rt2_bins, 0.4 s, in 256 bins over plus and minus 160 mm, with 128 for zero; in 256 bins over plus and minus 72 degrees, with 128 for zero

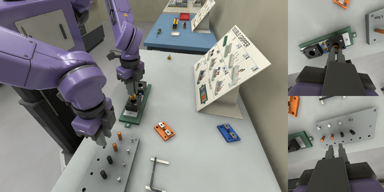R 439 -246 122, 0 0 -100, -1 -100 0, 19. L 449 -23 114, 0 0 -100, -47 -88 0, 11. Base. Camera 606 -409 471, -20 71 -68, 96 27 0

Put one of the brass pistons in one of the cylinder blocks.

0 128 128 128 128 128 128 203 128 128 127 128 128 128 255 128 128 128
